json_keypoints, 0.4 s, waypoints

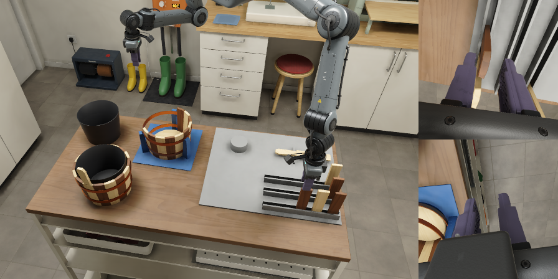R 320 -260 280, 0 0 -100, -72 -70 0, 25. L 217 696 186, 0 0 -100, -73 -68 0, 30. Base. Camera 996 1061 1155, -47 -55 -69, -76 65 1
{"right": {"points": [319.9, -259.4, 399.7, 336.2, -243.7, 279.7, 303.6, -275.3, 279.7]}, "left": {"points": [216.7, 696.7, 306.1, 198.7, 679.3, 186.1, 235.2, 713.5, 186.1]}, "base": [0.0, 0.0, 0.000]}

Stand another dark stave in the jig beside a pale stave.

{"right": {"points": [320.0, -259.8, 399.8, 336.3, -244.2, 279.8, 303.7, -275.8, 279.9]}, "left": {"points": [212.7, 705.3, 268.1, 194.1, 689.1, 148.0, 232.3, 721.4, 148.2]}, "base": [0.2, -0.6, 0.001]}
